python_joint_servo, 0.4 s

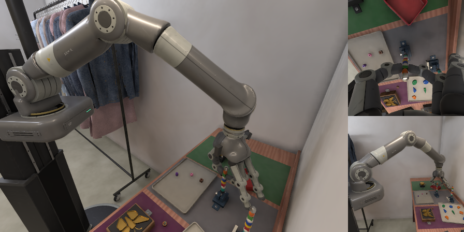R joints 8 57 -2 69 -15 63 27, 739 -109 1003, 0 0 -100, 58 -81 0, 9, tips 0 -19 158, 30 111 168, 0 14 160, -30 109 169. Torso joints 913. Base. Camera 588 -534 1431, -6 90 -42, 100 6 0
arm.servo_j([0.140, 0.992, -0.031, 1.205, -0.270, 1.105, 0.476])
arm.gripper.move(0.009)
arm.move_thumb(0.000, -0.019, 0.158)
arm.move_index(0.030, 0.111, 0.168)
arm.move_middle(0.000, 0.014, 0.160)
arm.move_ring(-0.030, 0.109, 0.169)
torso.move(0.913)
base.move(0.000, 0.000, 0.000)

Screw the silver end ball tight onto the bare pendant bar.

arm.servo_j([0.160, 0.991, 0.005, 1.206, -0.309, 1.103, 0.322])
arm.gripper.move(0.000)
arm.move_thumb(0.000, -0.017, 0.156)
arm.move_index(0.030, 0.107, 0.171)
arm.move_middle(0.000, 0.010, 0.158)
arm.move_ring(-0.030, 0.101, 0.173)
